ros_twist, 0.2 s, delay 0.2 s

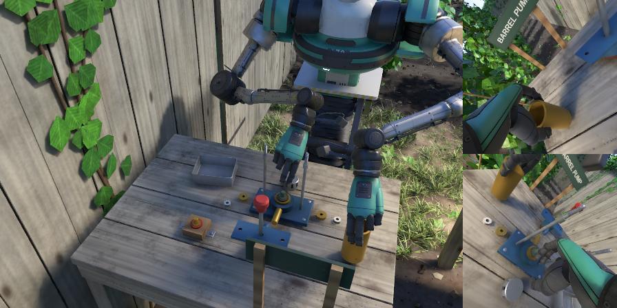R 441 -57 89, -1 -19 -98, 100 1 -1, 36, tips 15 21 124, 24 72 126, 6 72 125, -10 40 66, -21 39 59. L 607 156 107, -1 19 -98, -100 0 1, 49, tips 15 -14 124, 24 -78 126, 7 -77 125, -11 -43 56, -22 -41 51. Base. Camera 1279 115 833, -72 -30 -62, -36 93 -3

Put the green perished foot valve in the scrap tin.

right_twist: {linear: {x: 0.063, y: -0.001, z: -0.060}, angular: {x: 0.00, y: -0.01, z: 0.02}}
right_gripper: {position: 0.028}
right_thumb: {thumb_x: 0.000, thumb_y: 0.000, thumb_z: 0.000}
right_index: {index_x: 0.000, index_y: 0.000, index_z: 0.000}
right_middle: {middle_x: 0.000, middle_y: 0.000, middle_z: 0.000}
right_ring: {ring_x: -0.005, ring_y: 0.000, ring_z: 0.000}
right_little: {little_x: 0.004, little_y: 0.000, little_z: -0.006}
left_twist: {linear: {x: 0.000, y: 0.000, z: 0.000}, angular: {x: 0.00, y: 0.00, z: 0.00}}
left_gripper: {position: 0.034}
left_thumb: {thumb_x: 0.000, thumb_y: 0.000, thumb_z: 0.000}
left_index: {index_x: 0.000, index_y: 0.000, index_z: 0.000}
left_middle: {middle_x: 0.000, middle_y: 0.000, middle_z: 0.000}
left_ring: {ring_x: 0.000, ring_y: 0.000, ring_z: 0.000}
left_little: {little_x: 0.000, little_y: 0.000, little_z: 0.000}
cmd_vel: {linear: {x: 0.000, y: 0.000}, angular: {z: 0.00}}
